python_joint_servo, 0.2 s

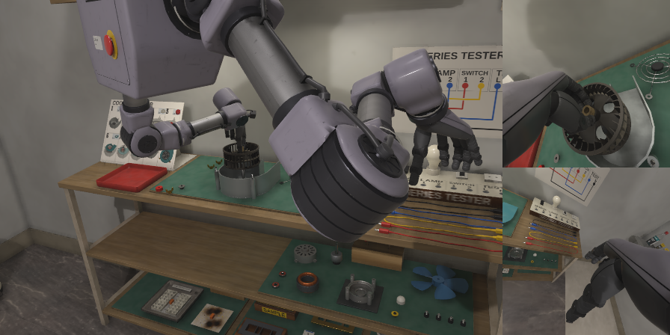R joints -24 56 140 26 -69 42, 380 -360 334, 0 0 -100, 100 0 0, 96, tips 15 -12 123, 26 105 124, 5 106 125, -16 106 122, -40 102 103. L joints -5 13 100 -17 -72 56, 431 420 168, 0 0 -100, -64 -76 0, 16, tips 15 -32 124, 22 -64 125, 5 -62 125, -12 -43 56, -28 -40 51. Torso joints 650. Base. Camera -295 -772 667, 50 78 -38, 82 -56 -8
right.servo_j([-0.416, 0.974, 2.440, 0.446, -1.210, 0.739])
right.gripper.move(0.096)
right.move_thumb(0.015, -0.012, 0.123)
right.move_index(0.026, 0.105, 0.124)
right.move_middle(0.005, 0.106, 0.125)
right.move_ring(-0.016, 0.106, 0.122)
right.move_little(-0.040, 0.102, 0.103)
left.servo_j([-0.083, 0.227, 1.742, -0.297, -1.262, 0.970])
left.gripper.move(0.016)
left.move_thumb(0.015, -0.032, 0.124)
left.move_index(0.022, -0.064, 0.125)
left.move_middle(0.005, -0.062, 0.125)
left.move_ring(-0.012, -0.043, 0.056)
left.move_little(-0.028, -0.040, 0.051)
torso.move(0.650)
base.move(0.000, 0.000, 0.000)

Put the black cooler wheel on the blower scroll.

left.servo_j([-0.088, 0.222, 1.720, -0.305, -1.235, 0.980])
left.gripper.move(0.002)
left.move_thumb(0.018, -0.058, 0.113)
left.move_index(0.021, -0.051, 0.121)
left.move_middle(0.005, -0.047, 0.118)
left.move_ring(-0.012, -0.043, 0.055)
left.move_little(-0.027, -0.040, 0.051)
